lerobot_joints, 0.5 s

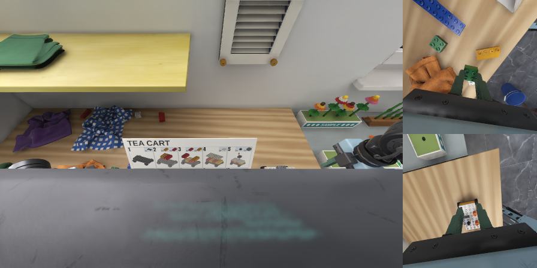R joints 108 100 -109 133 -101 79 -56, 262 -436 173, 0 1 -100, -100 -1 0, 30. L joints 40 98 -71 137 -121 56 -24, 206 415 81, 0 0 -100, -96 -28 0, 25. Torso joints 493. Base. Head 0 57. Camera 117 2 623, 54 0 -84, 0 -100 0
{"right_j1.pos": 107.7, "right_j2.pos": 99.9, "right_j3.pos": -109.4, "right_j4.pos": 133.2, "right_j5.pos": -100.8, "right_j6.pos": 79.2, "right_j7.pos": -56.2, "right_grip.pos": 28, "left_j1.pos": 39.9, "left_j2.pos": 97.8, "left_j3.pos": -70.5, "left_j4.pos": 136.7, "left_j5.pos": -120.5, "left_j6.pos": 55.6, "left_j7.pos": -23.5, "left_grip.pos": 22, "t1.pos": 492.6, "forward.pos": 0.0, "left.pos": 0.0, "turn_left.pos": 0.0, "pan.pos": 0.1, "tilt.pos": 57.0}

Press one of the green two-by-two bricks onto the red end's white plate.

{"right_j1.pos": 107.6, "right_j2.pos": 100.0, "right_j3.pos": -109.4, "right_j4.pos": 133.0, "right_j5.pos": -100.7, "right_j6.pos": 79.1, "right_j7.pos": -56.5, "right_grip.pos": 28, "left_j1.pos": 39.9, "left_j2.pos": 97.6, "left_j3.pos": -70.5, "left_j4.pos": 136.9, "left_j5.pos": -120.8, "left_j6.pos": 55.9, "left_j7.pos": -23.1, "left_grip.pos": 9, "t1.pos": 492.7, "forward.pos": -21.6, "left.pos": -54.6, "turn_left.pos": 0.0, "pan.pos": 0.1, "tilt.pos": 56.8}
